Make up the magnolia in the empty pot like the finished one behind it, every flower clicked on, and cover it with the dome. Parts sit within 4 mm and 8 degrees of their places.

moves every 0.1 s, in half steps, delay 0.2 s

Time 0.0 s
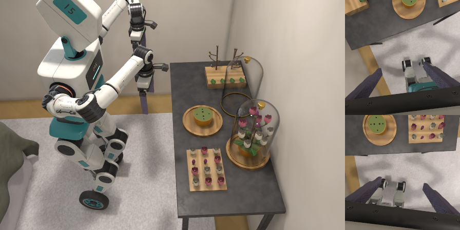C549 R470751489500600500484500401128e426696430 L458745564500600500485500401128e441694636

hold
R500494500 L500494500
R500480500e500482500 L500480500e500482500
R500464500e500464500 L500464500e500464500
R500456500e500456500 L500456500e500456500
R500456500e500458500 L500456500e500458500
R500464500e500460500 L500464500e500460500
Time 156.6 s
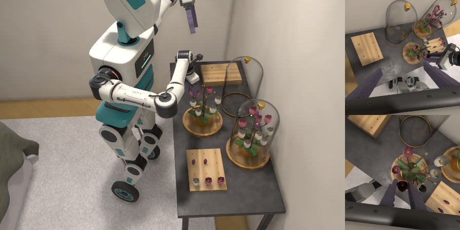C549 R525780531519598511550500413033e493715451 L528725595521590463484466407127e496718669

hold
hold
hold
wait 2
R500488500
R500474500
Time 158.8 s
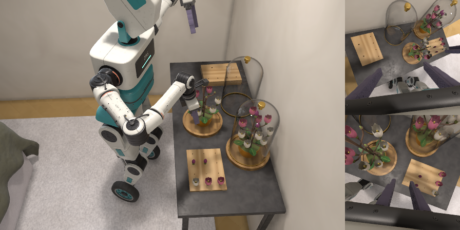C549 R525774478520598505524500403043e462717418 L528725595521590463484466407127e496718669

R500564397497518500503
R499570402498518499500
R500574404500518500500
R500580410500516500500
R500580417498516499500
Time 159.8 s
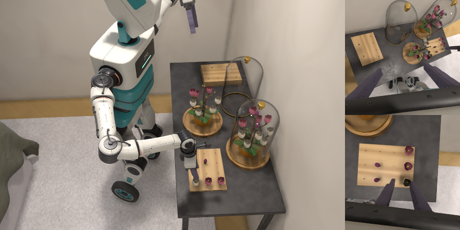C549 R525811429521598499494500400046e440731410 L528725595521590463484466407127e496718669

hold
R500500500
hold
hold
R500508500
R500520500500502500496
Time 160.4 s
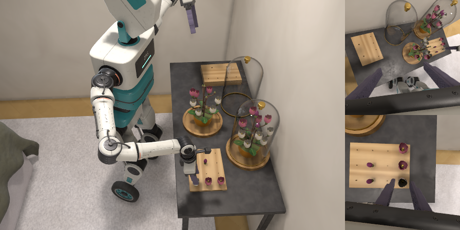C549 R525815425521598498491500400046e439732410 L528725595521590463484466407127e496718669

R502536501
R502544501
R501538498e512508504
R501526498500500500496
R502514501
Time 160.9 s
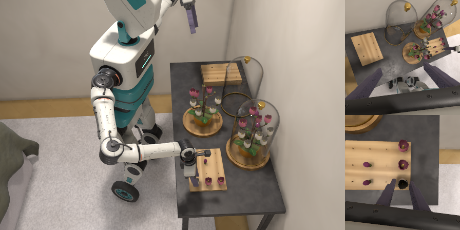C549 R525821425521598498491500400042e441735410 L528725595521590463484466407127e496718669

R499508502500500500496
hold
R500500500500500500496
hold
R500500500500500500496
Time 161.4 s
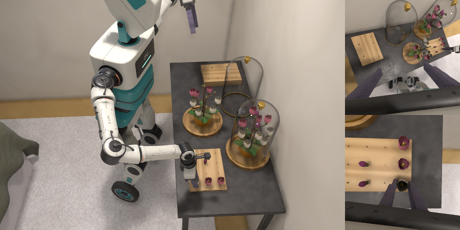C549 R525825425521598498491500400034e442735411 L528725595521590463484466407127e496718669

hold
R500500500500500500496
R500498500
R500490500500500500496
R500476500
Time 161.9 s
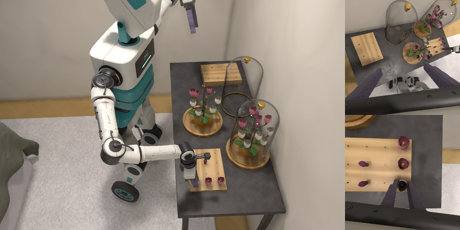C549 R525825425521598498491500400028e442735411 L528725595521590463484466407127e496718669

R500458503500500500496
R502444507500500500505
R505444524
R508450546
R514450571502500501505
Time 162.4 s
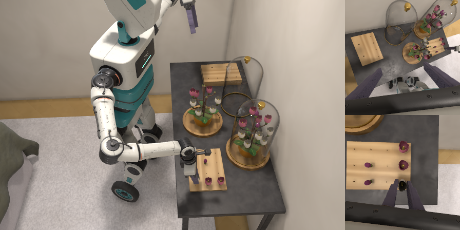C549 R525817426521598498491500400025e440732410 L528725595521590463484466407127e496718669

R518446586
R519442594
R520442596500498500500
R519444597e564478525
R519442597e567472531 Le500500500
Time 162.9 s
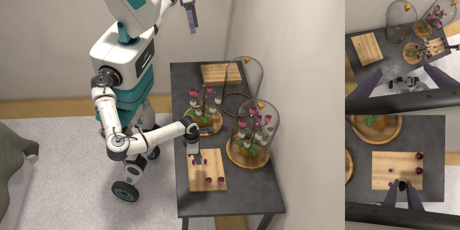C549 R529802445521598498490500400024e449729412 L528725595521591463484466407127e496718669

R519442597
R519444597
R520440596
R520442596
R519442597
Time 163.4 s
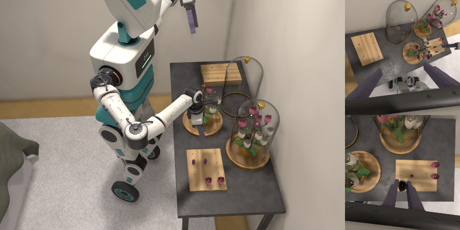C549 R534786472521598498491500400024e467722421 L528725595521591463484466407127e496718669

R519444594
R518448589
R517454578
R513466560
R509484544
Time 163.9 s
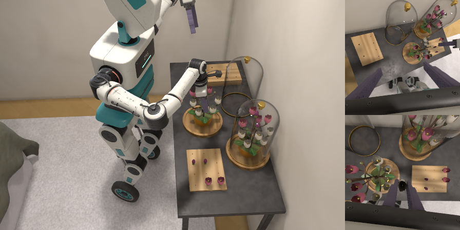C549 R539770498521598498491500400024e484714438 L528725595521591463484466407127e496718669

R507508528
R504528515
R501534506
R499528502
R500516500
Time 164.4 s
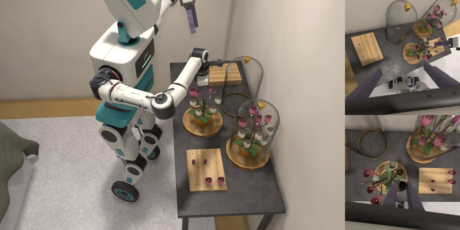C549 R542768509521598498491500400024e490712446 L528725595521590463484466407127e496718669

R500506500500500500505
R500500500500500500505
R500498500500500500505
R500498500500500500505
R500500500500500500505
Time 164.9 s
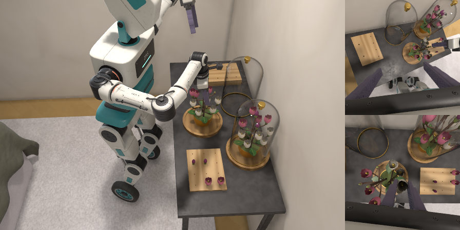C549 R542772509521598498491500400030e490714446 L528725595521590463484466407127e496718669

R500500500500500500505
R500500500500500500505
hold
R500500500500500500505
R500502497
R500508497
R501514498
R501516498
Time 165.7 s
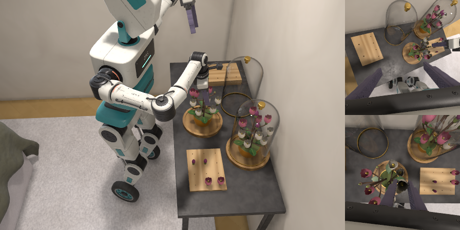C549 R542773509521598498491500400032e490714446 L528725595521590463484466407127e496718669

R500516500
R500516500500500500505
R500516500
R500516500
R500516500
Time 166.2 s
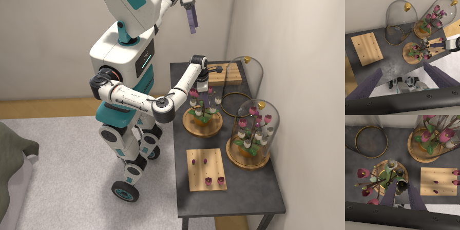C549 R542777509521598498491500400032e490716446 L528725595521590463484466407127e496718669

R500516500
R500520500
hold
hold
R500510500499500502510
R500502500499500502507
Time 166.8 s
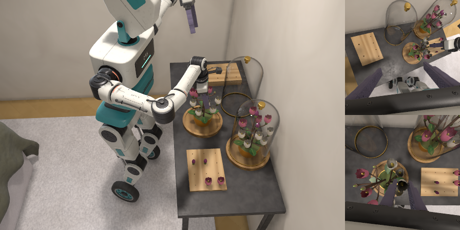C549 R542778509522598498491500400032e490717446 L528725595521590463484466407127e496718669

R500500500
hold
hold
hold
hold
hold
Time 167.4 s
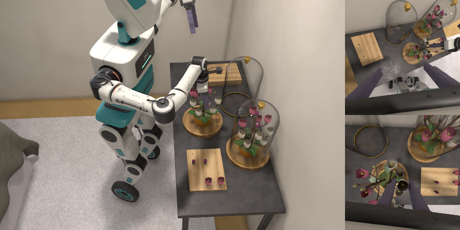C549 R542778509521598498491500400039e490717446 L528725595521590463484466407127e496718669

R500486500
R500472500
R500452500
R498436499
R500434490
R500446477
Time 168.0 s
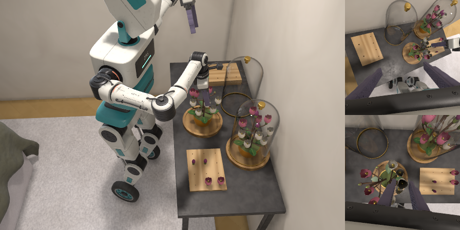C549 R542770509521598498491500400039e490714446 L528725595521590463484466407127e496718669

R498472456
R498498436500502500500
R498524413500504500500
R497540398500504500503
R497554395
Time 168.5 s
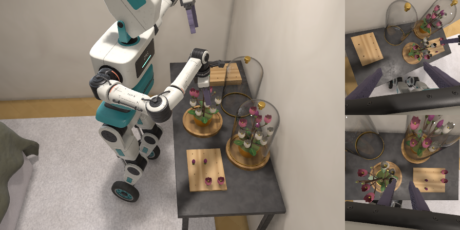C549 R542762498521598498490500400039e486709441 L528725595521590463484466407127e496718669

R497562398500502500500
R497566398500504500500
R498568400
R498568400499504502500
R498568400
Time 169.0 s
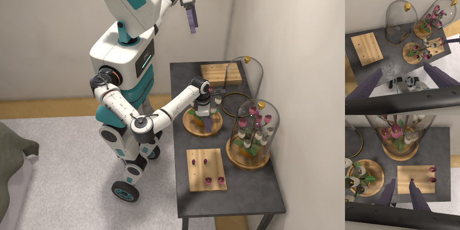C549 R541778469521598498487500401042e471719424 L528725595521590463484466407127e496718669

R498572403498502499500
R498576406498504499503
R496578412
R497578418500502500500
R499570429500504500500
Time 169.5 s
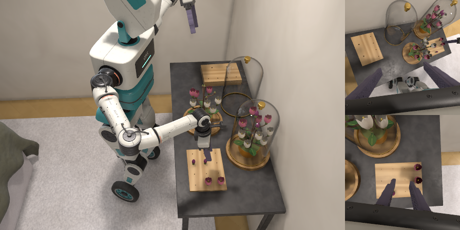C549 R540798442520598497484500401042e458728416 L528725595521590463484466407127e496718669

R498556443
R499538462498502499500
R500524477e496504499
R500512490e498496499
R501502496
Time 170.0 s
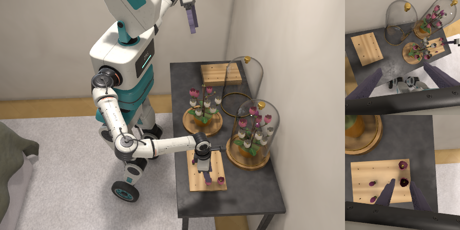C549 R540814427520598496483500402045e454734415 L528725595521590463484466407127e496718669

hold
hold
R500508500
R502520501500500500496
R502536501
R500544500
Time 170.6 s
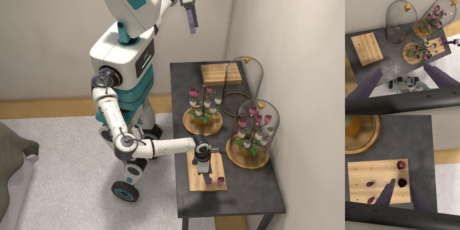C549 R540815426520598496482500402045e454734415 L528725595521590463484466407127e496718669

R498538499
R500526500500500500496
R502514501
R502506501500500500496
R500502500
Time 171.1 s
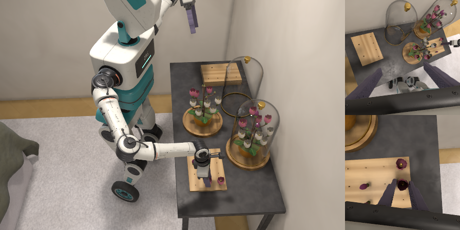C549 R540824426520598496482500402037e455738416 L528725595521590463484466407127e496718669

R498502499500500500496
hold
R500500500500500500496
hold
R500500500500500500496
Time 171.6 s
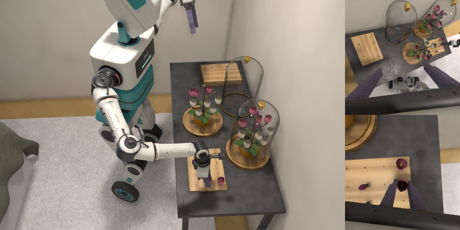C549 R540825426520598496482500402031e455738416 L528725595521590463484466407127e496718669

R500498500
R500490500500500500496
R500474500
R500452503500500500496
R503436510500500500505
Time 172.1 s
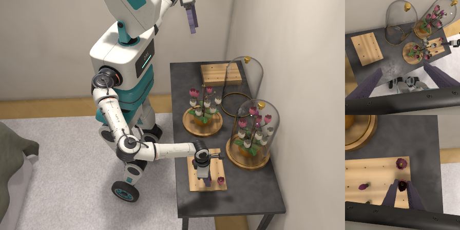C549 R540825426520598496482500402027e455738416 L528725595521590463484466407127e496718669

R505428529
R507424550
R509420567500500500505
R509416577
R512416584
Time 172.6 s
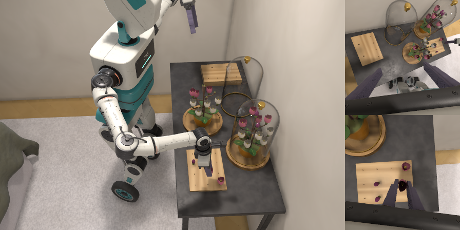C549 R541807432521598496482500402025e455731415 L528725595521590463484466407127e496718669

R512420587
R513426592
R513432595
R514436598
R513440602e558460549
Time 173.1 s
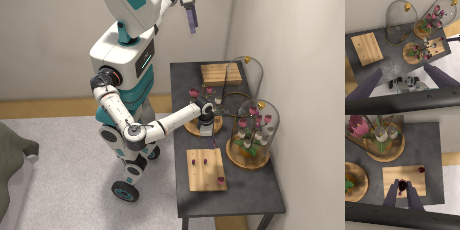C549 R544785455521598496482500402024e465723420 L528725595521591463484466407127e496718669

R514444604e557464553
R514446604e555468559
R514446604
R514448604
R515454609
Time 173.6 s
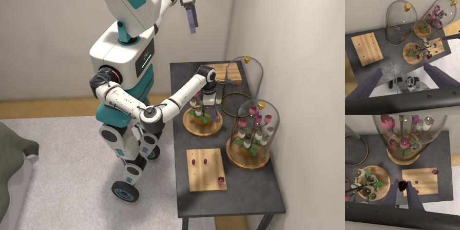C549 R548768483521598496482499402024e481713434 L528725595521590463484466407127e495717669

R516468612 L500500500
R516482612
R515492609
R514502594
R510510573
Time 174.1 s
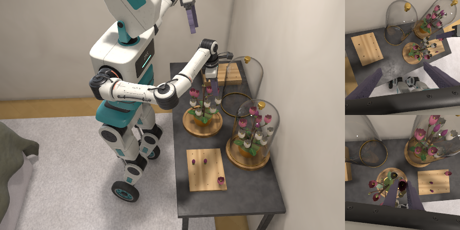C549 R551758513520598496482499402024e494706457 L528725595521591463484466407127e496718669

R506524545
R505538524
R503538510
R500530503
R498516499
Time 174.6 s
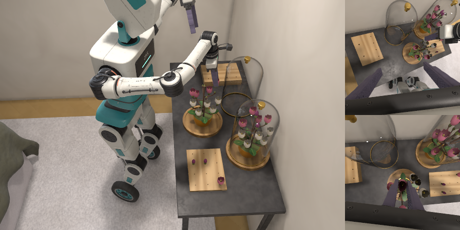C549 R554763531521598496482500402024e498707472 L528725595521590463484466407127e496718669

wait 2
R500500500
hold
R500506500
R500512500
R500516500
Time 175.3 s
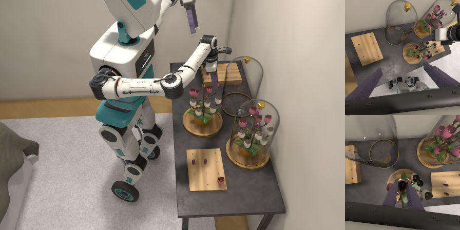C549 R554767531521598496482500402024e499709471 L528725595521590463484466407127e496718669

R501516498
R500516500
R500516500
R500516500
R497520500
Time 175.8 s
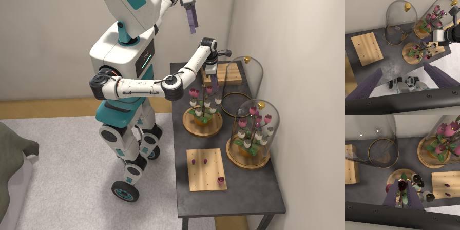C549 R554771531521598496482500402024e499711471 L528725595521590463484466407127e496718669

R500516500499500502505
R500516500499500502505
R498516499500500500505
R497516500499500502505
R496516499500498503505
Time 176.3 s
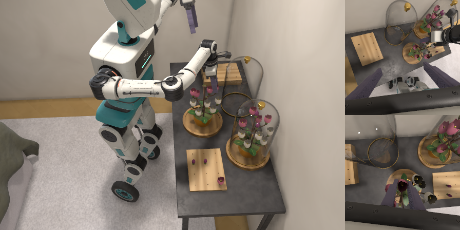C549 R554773531521598496482500402029e499713471 L528725595521590463484466407127e496718669

R496516499500498503505
R496516499500500503505
hold
R496516499498500503505
hold
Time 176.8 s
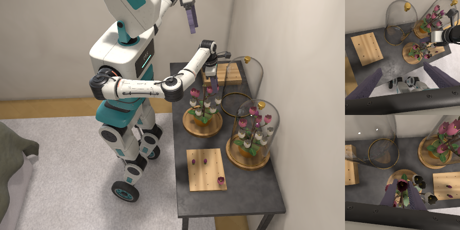C549 R554773531522597497482501402031e499713471 L528725595521590463484466407127e496718669

hold
R498508499500500503510
R499502502500500503507
R503490502
hold
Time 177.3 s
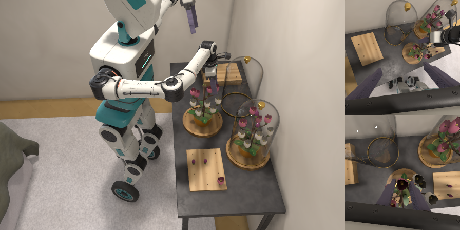C549 R554774531521598496482500402042e499713471 L529725595521590463484466407127e496718669

hold
hold
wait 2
R500488500
R500474500
R500454500
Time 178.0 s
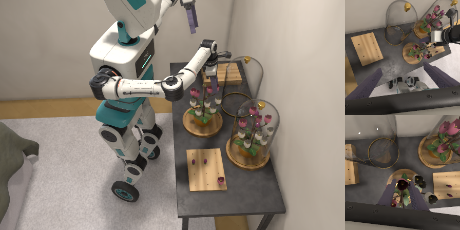C549 R554773531521598496482500402039e499713471 L528725595521590463484466407127e496718669

R498438499
R500434490
R500444480
R500468460
R500492440
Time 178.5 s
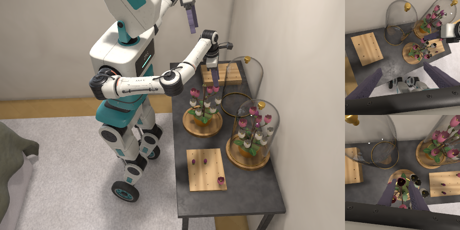C549 R554758530521598496482500402039e498706472 L528725595521590463484466407127e496718669

R501514418
R501530403499500502503
R500540394
R498546393
R500552394
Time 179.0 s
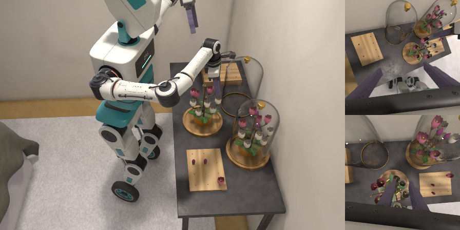C549 R554760509521598496482500402039e494706457 L528725595521590463484466407127e496718669

R500558397
R500560400
R500558400
R502558398
R502560398500500500503
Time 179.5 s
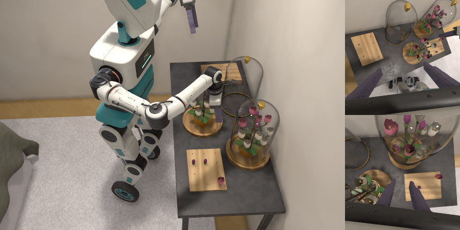C549 R554775481520598496482500402042e484715437 L528725595521590463484466407127e496718669

R500562400
R501564403
R501566406
R500570407
R500572410
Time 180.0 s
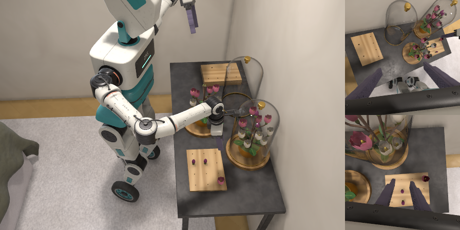C549 R555792453520598497483500402045e473724426 L528725595521590463484466407127e496718669

R500570417
R500560430
R501548443
R500534460
R501522476
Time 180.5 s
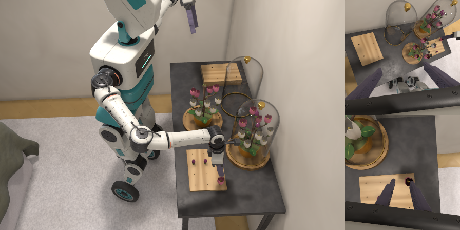C549 R555811431520598497483500402045e468732422 L528725595521590463484466407127e496718669

R501510488
hold
hold
R500508500
R500520500500500500497
R500534500
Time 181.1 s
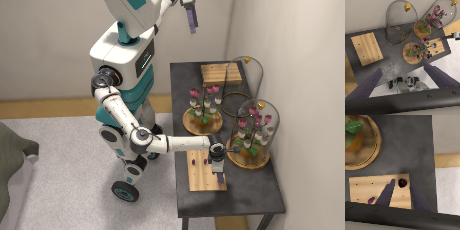C549 R555815426520598496482500402045e468735423 L528725595521590463484466407127e496718669

R500544500
R500538500498500499497
R500526500498500499496
R500514500500500500496
R500508500500500500496
